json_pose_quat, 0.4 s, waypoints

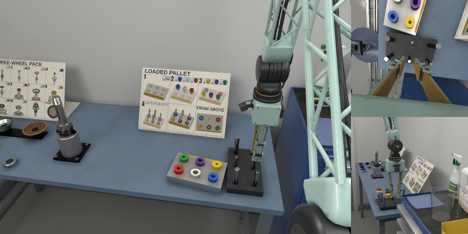R 66 -605 115, -1 0 -100, 0 -100 0, 34. Base. Camera 216 220 816, 16 -81 -56, -98 -17 -2
{"arm": {"position": [0.066, -0.605, 0.115], "rotation": [0.001, 1.000, 0.001, -0.003], "gripper": 0.034}, "base": [0.000, 0.000, 0.000]}

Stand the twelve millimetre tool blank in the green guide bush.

{"arm": {"position": [0.066, -0.606, 0.088], "rotation": [0.000, 1.000, 0.001, -0.003], "gripper": 0.000}}
